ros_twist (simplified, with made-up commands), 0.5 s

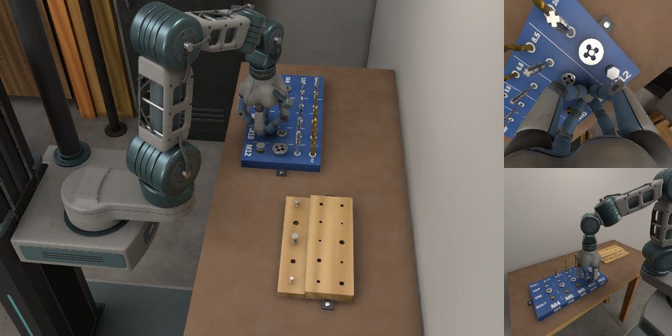R 396 266 50, 0 0 -100, -100 6 0, 13, tips 0 -16 157, 16 0 157, 0 16 157, -16 0 158. Base. Camera 510 -789 980, -9 70 -71, 99 12 -2

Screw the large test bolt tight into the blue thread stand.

twist: {linear: {x: -0.002, y: 0.000, z: -0.001}, angular: {x: 0.01, y: 0.00, z: -2.10}}
gripper: {position: 0.000}
thumb: {thumb_x: 0.000, thumb_y: 0.002, thumb_z: -0.002}
index: {index_x: -0.002, index_y: 0.000, index_z: -0.001}
middle: {middle_x: 0.000, middle_y: 0.000, middle_z: -0.002}
ring: {ring_x: 0.000, ring_y: 0.000, ring_z: -0.002}
cmd_vel: {linear: {x: 0.000, y: 0.000}, angular: {z: 0.000}}
